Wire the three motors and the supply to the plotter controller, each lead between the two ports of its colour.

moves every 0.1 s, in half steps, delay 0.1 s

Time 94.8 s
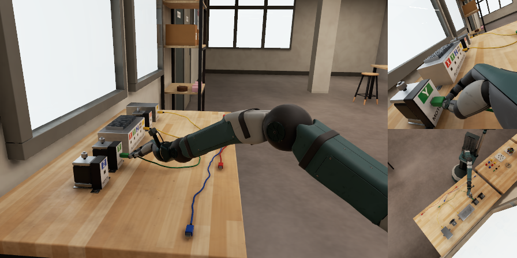C517 R447597494409541511512500599000t516540623i516555624m506544567e547544400

R467504492t502521491i504478491m500500497
Ri504479491
R468504490t502520492i504480492
hold
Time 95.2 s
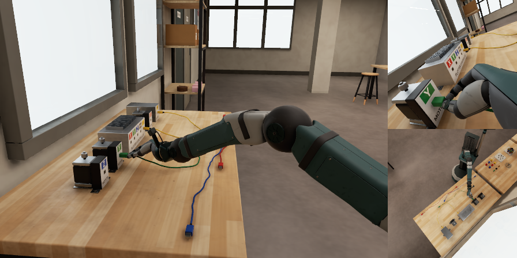C517 R447597494409541511512500599000t516539623i516555624m507545563e547544401

Ri504481492
Rt502519492
R475504491t502518492i504482492
R484504491500498500500i504481492
R488502492t501520491i503479491
R493500493500500500500t501523489i500476488m500501500
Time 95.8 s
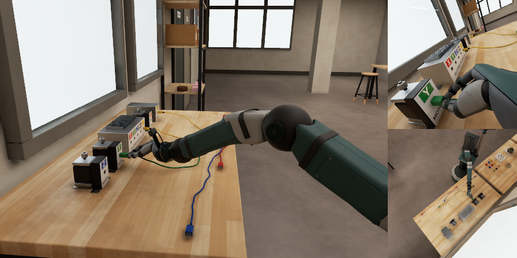C517 R447597494409541511512500599000t518541623i521555625m506544563e548543400

R498506493t504524489i505474488
R501504496500500500500t503523489i504475488
R501504496t503522490i504476489
R500504497t503520491i504478490
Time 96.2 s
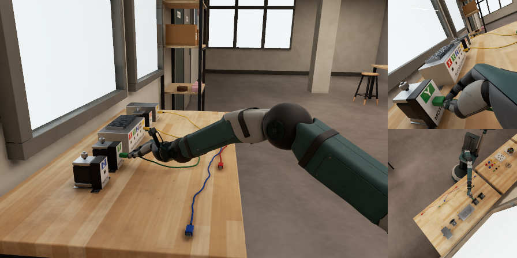C517 R447596493409540511512500599000t515541623i517556625m507545563e548542400

Rt503518493i503480492
Rt503516494i503482493
R500500500500500500500t502515494i502484493 B500500500
Ri501483493
